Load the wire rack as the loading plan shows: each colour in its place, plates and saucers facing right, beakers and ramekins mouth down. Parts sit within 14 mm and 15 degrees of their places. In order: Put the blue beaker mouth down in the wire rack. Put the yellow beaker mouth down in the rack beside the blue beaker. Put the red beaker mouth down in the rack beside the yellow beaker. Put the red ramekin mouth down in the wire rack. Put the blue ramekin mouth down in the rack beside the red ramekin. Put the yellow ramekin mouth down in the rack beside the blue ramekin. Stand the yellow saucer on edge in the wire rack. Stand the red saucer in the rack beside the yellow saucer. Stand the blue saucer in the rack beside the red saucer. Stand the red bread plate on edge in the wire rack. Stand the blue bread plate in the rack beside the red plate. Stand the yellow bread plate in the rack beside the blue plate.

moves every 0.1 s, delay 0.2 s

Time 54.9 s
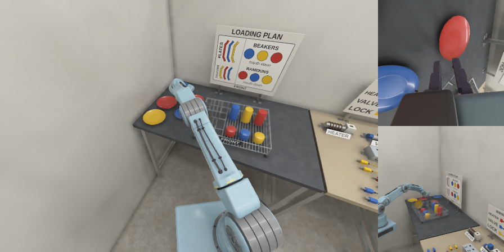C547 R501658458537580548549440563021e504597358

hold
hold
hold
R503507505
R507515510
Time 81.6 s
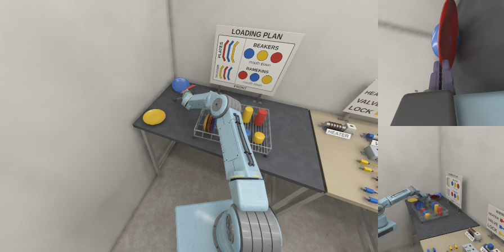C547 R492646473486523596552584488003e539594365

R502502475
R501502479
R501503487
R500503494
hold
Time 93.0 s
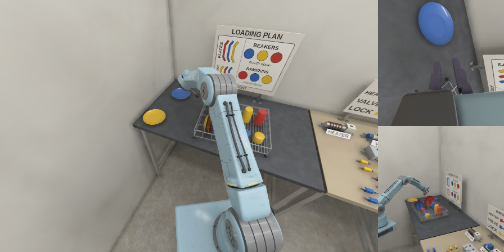C547 R490633459492570571541438566021e520568353

R492526507508488488500
R497528505508489488500
R497530502507489488500
R499529501506490489500
R500526503506491491500
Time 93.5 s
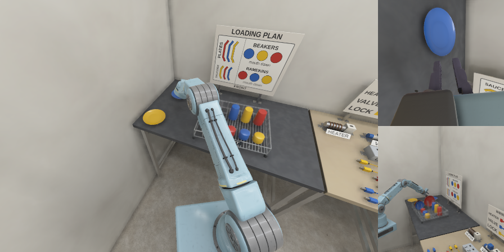C547 R486647463491561579511422562021e507579353

R498521505505493493500
R499514506503496495500
R500507504
hold
hold
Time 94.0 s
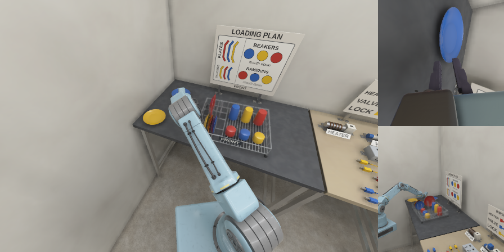C547 R485658465489556582493417556021e496590352

hold
R500506507
R499511514
R499515518
R499513518
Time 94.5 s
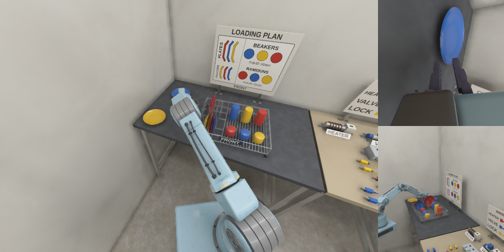C547 R485661468489556582493417556021e499593355

R499509515
R500506513500500500479
R499502507500500500500
R500501504
hold
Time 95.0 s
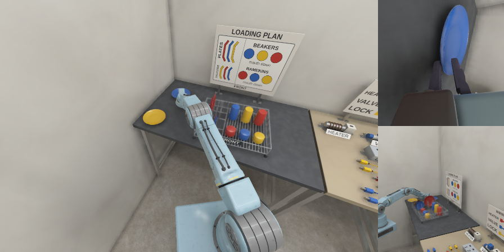C547 R484665475490556582493417556009e511603362

hold
hold
hold
R500491500499501501500
R501479501498502502500
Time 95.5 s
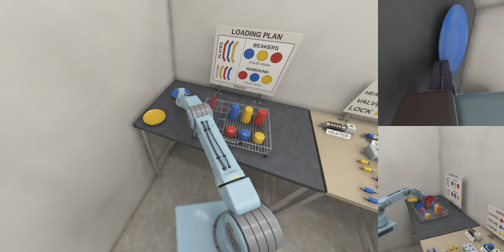C547 R484665476489555583493417555003e511604362

R502466500497505506500
R504457499496508511500
R508457493495510514500
R514462487494510515500
R520467482495511515500
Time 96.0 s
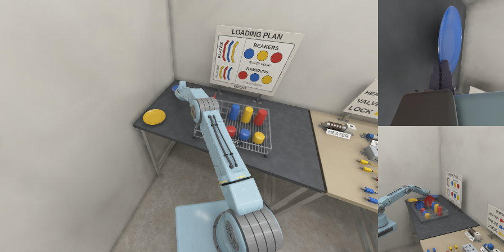C547 R486648475490560580511421560002e518591362

R522469479495511514500
R523470477494511514500
R525470477494511515500
R526471476494511515500
R526471476494511514500
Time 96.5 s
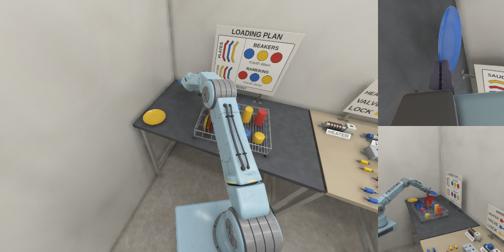C547 R498631463489566575544436563002e528567354

R525470476494511514500
R525470477495511515500
R526471476495511515500
R525471477494511515500
R525470477494511515500
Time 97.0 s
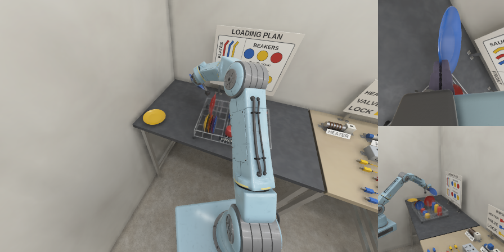C547 R511616450485570569571459557002e543550343

R526470477494511515500
R526470476494511515500
R525471476495510514500
R524471477495510514500
R525470477494511515500
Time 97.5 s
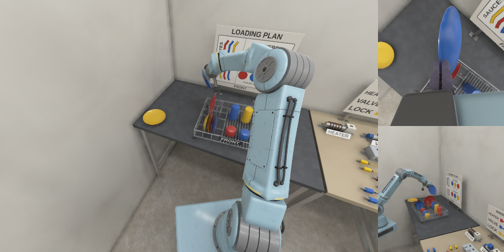C547 R525600437479573564589487545002e557539329

R525470477494512515500
R525472478494511515500
R521480480494511515500
R519489483495511515500
R515501486495511515500
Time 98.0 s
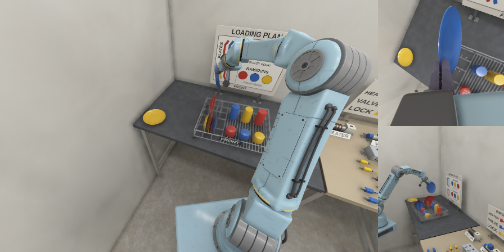C547 R537586425471574561595516525002e567532316

R511513490494511514500
R506528495494511515500
R501537498495510514500
R500536500496508511500
R499529500496506508500
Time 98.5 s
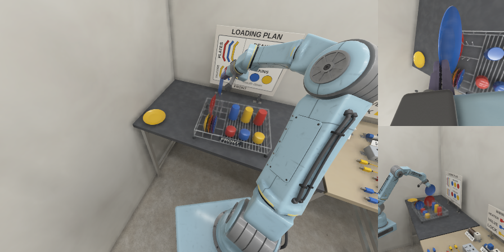C547 R542596420463572560590544503002e574533314

R500517499498504505500
R500506500
hold
hold
hold
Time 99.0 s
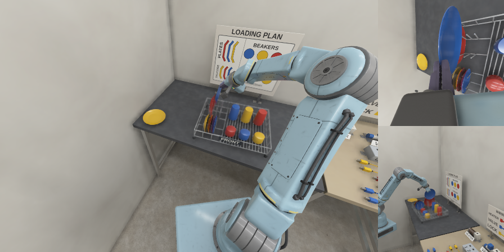C547 R541604421461571559586551496002e577536317

hold
R502508499500499501500
R503518499499498502500
R503524500
R501526499499499500500
R500528498
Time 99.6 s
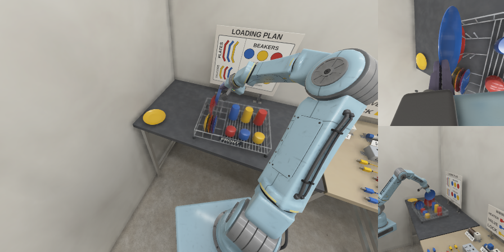C547 R542609420459571558585552496002e581539319

R501527500499500499500
R499525501499500497500
R496523501499500495500
R495520501499500494500
R495518501498500494510
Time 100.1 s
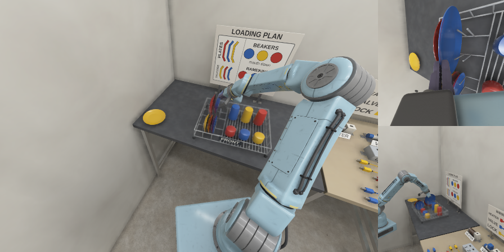C547 R542624420461573556587549496002e581544326

R497511501499500496508
R498505500
hold
hold
hold
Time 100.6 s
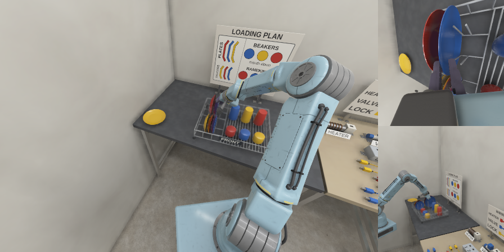C547 R540630421466576555590543495014e576544329

hold
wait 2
R503492495500500500507
R504483490500499499500
R498476489500496494500
R487478493500492489500
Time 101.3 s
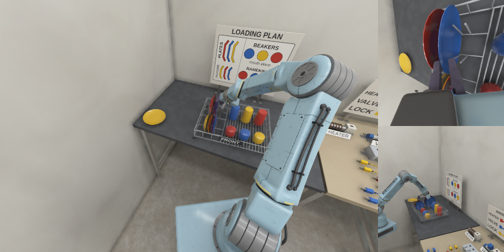C547 R541627419467577555590543496014e576542326

R472490495500490487500
R461503494500489486500
R454513494500489485500e456496509
R452516494500489484500e456500510
R455516494500490485500e457502509
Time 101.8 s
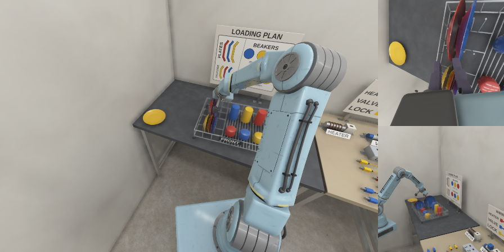C547 R526624415476583550597520513021e557535325

R454516494500490486500e455503508
R455516494501490486500e452505506
R454516494501490486500
R453516494500490486500
R452516494500490485500
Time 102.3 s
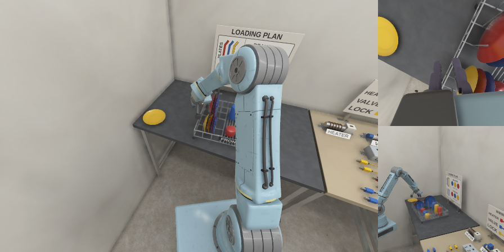C547 R504632412489587548595496530021e537537329

R452517494500490485500
R450517493500489485500
R453517494500489485500
R451517494501489484500
R451516494501489485500
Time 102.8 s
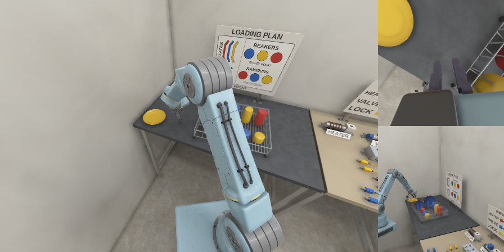C547 R475642408505588547581469549021e506547330

R451516494500489485500
R453516495500490485500
R451517495500489485500
R452517495500489485500
R454516495501490486500
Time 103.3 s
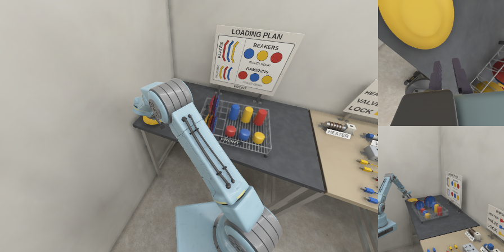C547 R449651405520584550558449563021e483562328

R461516497501491488500
R470516499500493491500
R483512502500496494500
R494505502
hold
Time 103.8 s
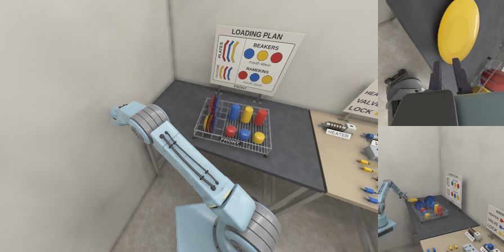C547 R431659403529579554537439570021e469581327

hold
hold
R501505503
R503509507
R504513510
R504513510500499501500
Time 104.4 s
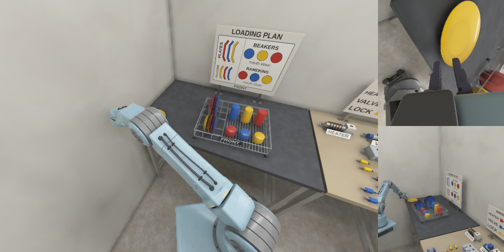C547 R431660405529579555536438570021e469583328

R504512509
R503508507500500500479
R502504505
hold
R501500501
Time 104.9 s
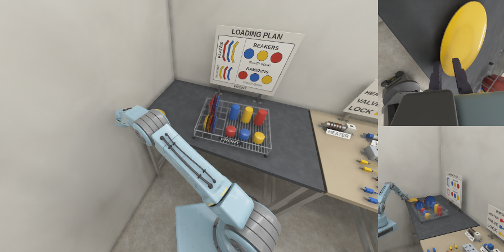C547 R433666409528579555536439570014e470588331

hold
hold
R501491502
R502480504
R504470505499500501500
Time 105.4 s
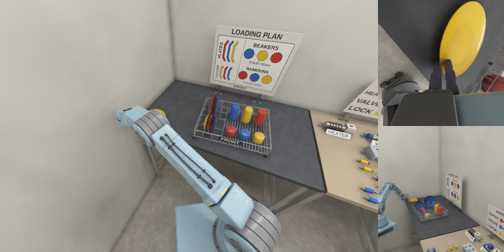C547 R433665410529578555536437569007e470587331

R506464502499500502500
R513461491499502505500
R521460481498505508500
R531459480499508510500e532443487
R538463484500509512500
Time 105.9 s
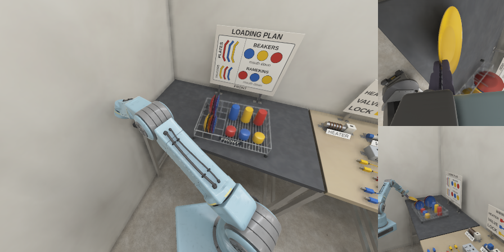C547 R438648408526580554541440569002e477569328

R543468491499509513500
R547469496499510513500
R547472499499510513500
R548472500499510513500
R549472501499510514500
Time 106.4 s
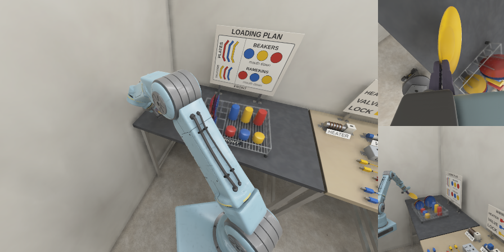C547 R457631403516586549562453562002e494548324

R548473501499510514500
R547473501499510513500
R548471501500510513500
R547472501500510513500
R547472501499510514500
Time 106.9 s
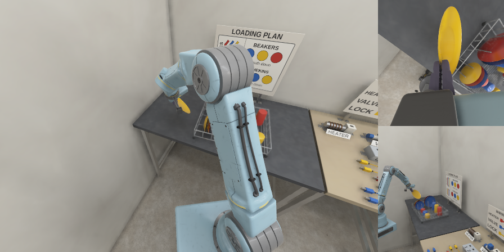C547 R485615403501589545584475548002e522531317

R547473501499509514500
R547473501499509513500
R547472501499510513500
R547472501500510513500
R548473501500510513500
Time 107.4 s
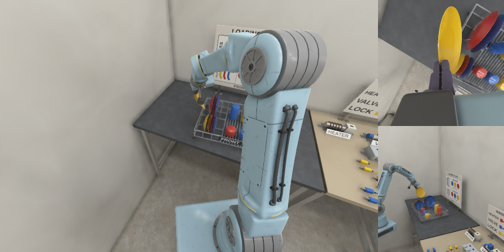C547 R511600404486588544595499532002e542525308

R548473501499510514500
R548474503499510515500
R546480506499510515500
R539494512499511515500
R531510519499511515500
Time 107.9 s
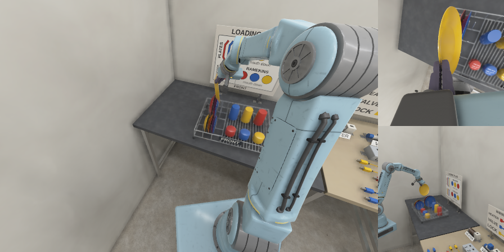C547 R536586405471584547596525513002e554523303

R519527525499510514500
R509539528500509512500
R502538524500507509500
R499530517500505506500
R499517508
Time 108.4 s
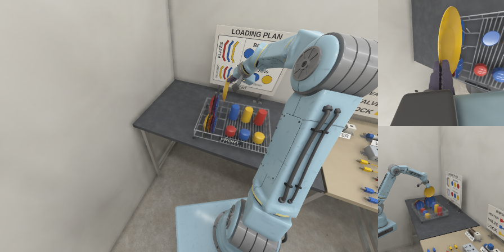C547 R548597417460576552587549496002e565531316

hold
R500501500500500500500
hold
R500500500
hold
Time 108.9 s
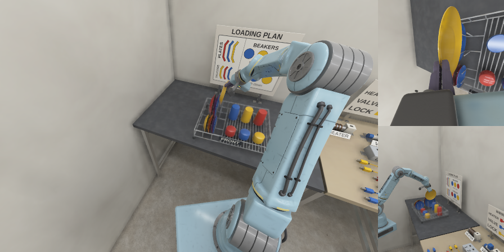C547 R548604420459574553585552493002e567534319

hold
hold
R501508498500500501500
R502517497500500503500
R503524497
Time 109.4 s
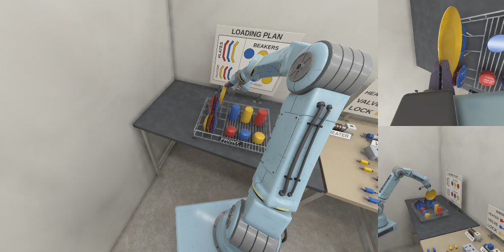C547 R548604420458574553585552493002e567534319

R502526498
R500527498499500500500
R500526500499500499500
R498525500499500497500
R496522501499500495500
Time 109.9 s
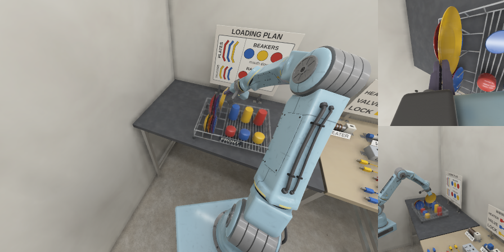C547 R549617419457574552584554492002e573539323

R495520501498500494500
R495518502498500494510
R497512501499500496508
R499504500
hold
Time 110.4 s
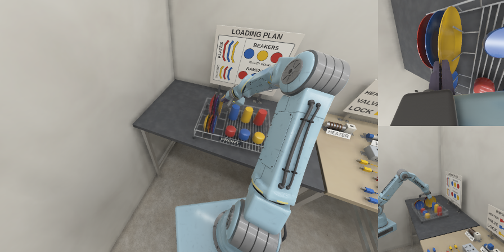C547 R546629420464579550588546491008e569541329

R499501500
hold
hold
hold
hold
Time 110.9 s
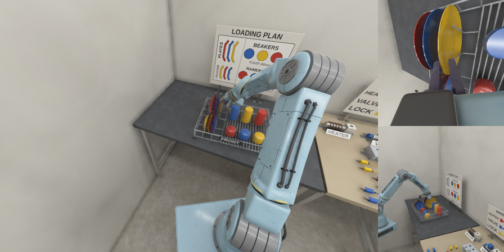C547 R546629420464579550588546491014e569541329

R502493496
R504485491500500500540
R503475484500500500540
R502468480500500500540
R500464476500500500540
R498462474500500500533
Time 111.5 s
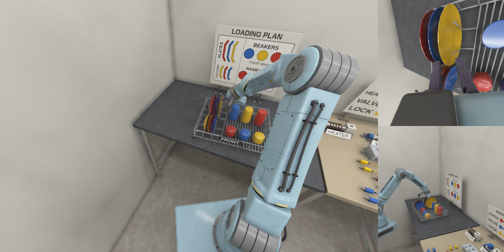C547 R547622415464579550588546491032e568537324

R497462474
R497465476
R498472481
R499482487
R500491494
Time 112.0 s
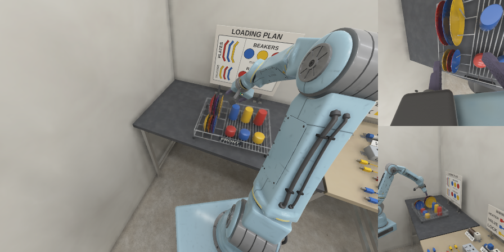C547 R546601401464579550588546491072e560524304

hold
hold
hold
hold
hold
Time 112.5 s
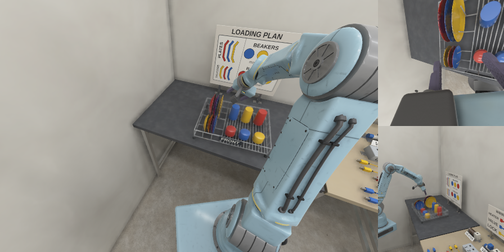C547 R546599399464579550588546491072e559523301

hold
hold
hold
hold
hold
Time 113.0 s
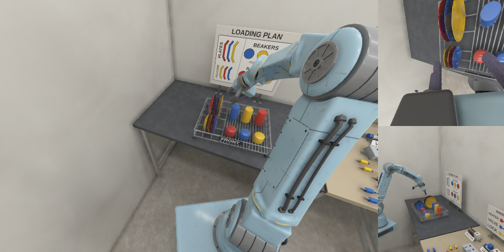C547 R546599399464579550588546491072e559523301

hold
hold
hold
hold
hold
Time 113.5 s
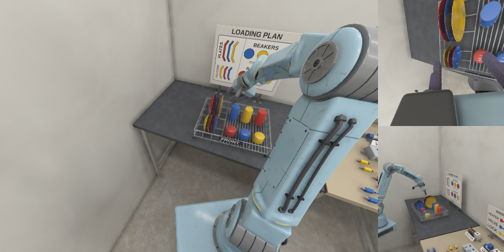C547 R546599399464579550588546491072e559523301

done
